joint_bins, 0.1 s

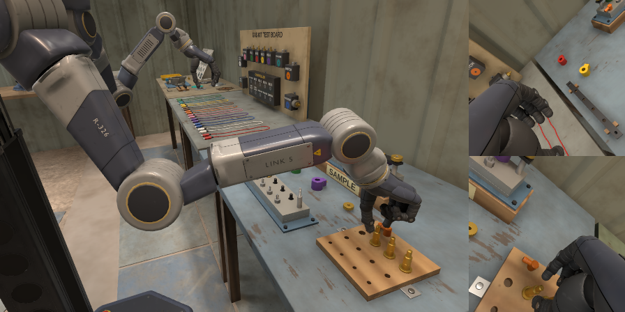R joints 31 35 -19 65 19 -63 -13, 599 -352 64, 0 0 -100, 100 -4 0, 12, tips 15 28 124, 15 66 126, 7 44 74, -10 40 66, -21 39 59. L joints 70 46 -49 109 51 -96 -5, 439 346 251, 0 0 -100, -98 18 0, 39, tips 15 -20 124, 21 -75 125, 4 -74 125, -12 -75 122, -27 -77 109. Torso joints 636. Base. Camera 204 -688 425, 28 87 -41, 94 -33 -5

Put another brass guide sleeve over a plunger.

128 127 128 126 128 131 127 33 128 128 128 128 128 128 128 128 128 128 128 128 128 128 128 128 128 128 128 128 128 128 105 128 128 128 128 128 128 128 128 128 128 128 128 128 128 128 128 128 128 128
